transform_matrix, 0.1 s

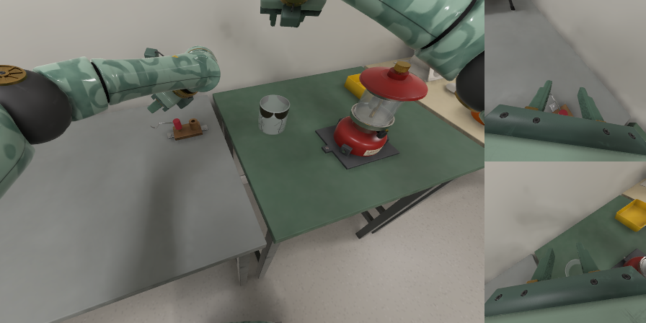R 724 -123 310, 78 -11 -62, -15 -99 -1, 43. L 700 215 119, 35 70 -62, 90 -44 0, 51. Base. Camera 201 -3 457, 63 -3 -78, -4 -100 0
right matrix: 0.609 -0.154 0.778 0.724 -0.103 -0.988 -0.114 -0.123 0.787 -0.011 -0.617 0.310; gripper: 0.043
left matrix: 0.274 0.897 0.346 0.700 0.557 -0.441 0.703 0.215 0.784 0.000 -0.621 0.119; gripper: 0.051
base: 0.000 0.000 0.000

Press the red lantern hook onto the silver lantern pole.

right matrix: 0.609 -0.153 0.779 0.724 -0.103 -0.988 -0.114 -0.123 0.787 -0.011 -0.617 0.310
left matrix: 0.260 0.911 0.321 0.700 0.580 -0.413 0.702 0.190 0.772 0.004 -0.636 0.109
base: 0.000 0.000 0.001
